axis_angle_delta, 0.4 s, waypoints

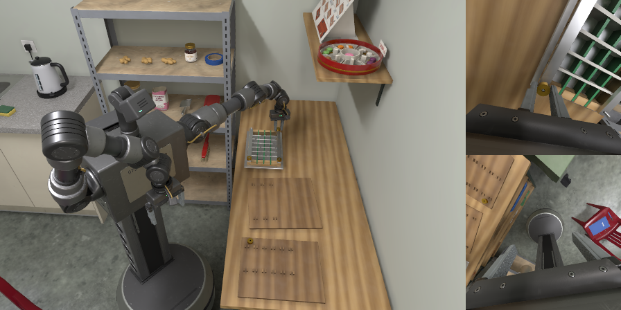R 289 -41 331, 0 0 -100, 0 -100 0, 110. L 31 897 63, 0 0 -100, -60 -80 0, 25. Base. Camera 1005 -411 1268, -54 52 -66, 70 72 -1

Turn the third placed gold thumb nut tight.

right position: 0.0 -0.1 0.0
left position: 0.0 0.0 0.0; rotation: 0.00 0.00 1.00 38.8; gripper: 4.0
base: 0.0 0.0 0.0
